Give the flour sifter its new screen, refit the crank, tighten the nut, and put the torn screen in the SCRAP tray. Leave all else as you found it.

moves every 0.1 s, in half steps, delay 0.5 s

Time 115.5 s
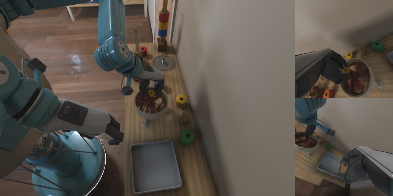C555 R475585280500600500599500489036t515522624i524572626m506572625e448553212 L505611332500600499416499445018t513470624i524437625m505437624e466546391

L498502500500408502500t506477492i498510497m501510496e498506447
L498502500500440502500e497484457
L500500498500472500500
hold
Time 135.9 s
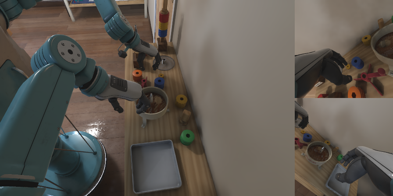C555 R490594307499600499599501511036t515522624i524572626m506572625e455550232 L504621377500600500404500473035t515478624i524428625m506428625e440545427

R517512530502492498500 L536512556502454498500
L524510539502468500500
R502500502 L514506522500480500500
L505502509500492498500
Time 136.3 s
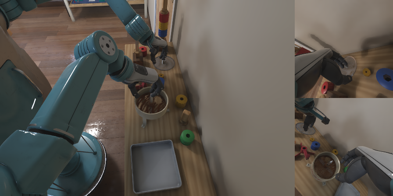C555 R500600325499600500596501526036t515521624i524572626m506572625e457553248 L515625396500600500431499427035t515478624i524428625m506428625e446548422

hold
hold
hold
hold
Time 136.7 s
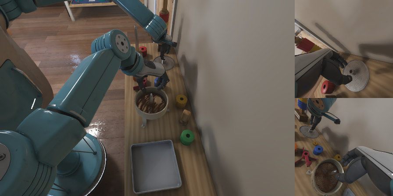C555 R505603332500600500595500532036t515521624i524572626m506572625e456554255 L523629409499600500461500408035t515478624i524428625m506428625e453550415

Le504492496
Le509480491
L502500498e514474485
Le512472485
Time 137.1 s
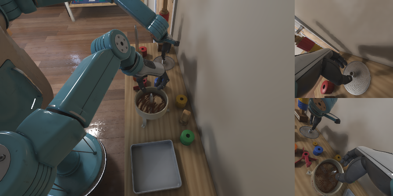C555 R504603332500600500595500532036t515521624i524572626m506572625e456554255 L523629410500600500464500407035t515478624i524428625m506428625e453551414

Le512470483
Le512470481
Le510474483
hold
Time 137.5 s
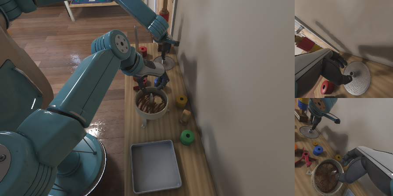C555 R504603332500600500595500532036t515521624i524572626m506572625e456554255 L523629410500600500464500407035t515478624i524428625m506428625e454549413

hold
hold
R502518500 L498514504
R502540500 L497530506e500528504
